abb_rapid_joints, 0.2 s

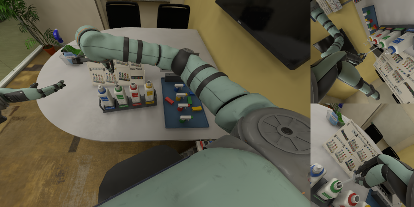R joints 82 25 -56 88 83 -126 126, 559 -8 312, 4 -1 -100, 97 -26 4, 3, tips 12 30 104, 21 47 106, 5 45 105. L joints 29 72 -19 111 133 -41 -114, 516 225 341, 87 -35 -34, 37 93 0, 81, tips 13 10 103, 18 -89 104, 3 -90 105. Torso joints 284. Base. Head -24 53. Camera 104 -28 649, 49 -25 -84, -40 -92 4
T_ROB_R: MoveAbsJ [82.1,24.9,-56.4,88.0,83.2,-125.6,125.8], vmax, fine, tool0;
T_ROB_R: g_MoveTo 3.3;
T_ROB_R: Set_thumb [11.6,30.1,104.3];
T_ROB_R: Set_index [20.9,46.8,105.6];
T_ROB_R: Set_middle [5.2,45.2,105.3];
T_ROB_L: MoveAbsJ [29.1,71.7,-19.4,110.9,132.9,-41.5,-113.6], vmax, fine, tool0;
T_ROB_L: g_MoveTo 80.6;
T_ROB_L: Set_thumb [12.8,10.4,103.3];
T_ROB_L: Set_index [17.8,-89.0,104.3];
T_ROB_L: Set_middle [3.4,-89.5,105.2];
Set_torso [284.1];
Set_base [0.0,0.0,0.0];
Set_head [-23.7,52.6];

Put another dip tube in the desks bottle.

T_ROB_R: MoveAbsJ [77.8,24.1,-58.7,88.0,76.6,-120.8,124.4], vmax, fine, tool0;
T_ROB_R: g_MoveTo 0.0;
T_ROB_R: Set_thumb [12.6,36.4,102.3];
T_ROB_R: Set_index [18.9,39.7,103.0];
T_ROB_R: Set_middle [5.3,45.3,105.3];
T_ROB_L: Set_thumb [12.7,10.3,103.3];
Set_base [0.1,-0.1,0.0];
